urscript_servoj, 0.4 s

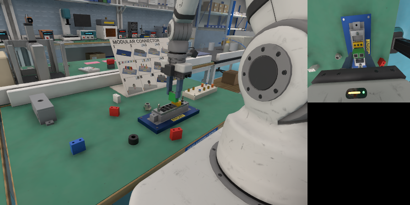R joints 28 27 126 0 28 62, 431 -193 104, 0 1 -100, -100 -1 0, 35. Torso joints 529. Base. Camera 26 275 346, 67 -61 -42, -66 -75 4
servoj([0.4814, 0.4696, 2.1922, 0.0072, 0.4849, 1.0739])
rq_move(174)
set_torso([0.529])
set_base([0.000, 0.000, 0.0000])

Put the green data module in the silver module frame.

servoj([0.4819, 0.4741, 2.1944, 0.0072, 0.4764, 1.0755])
rq_move(255)
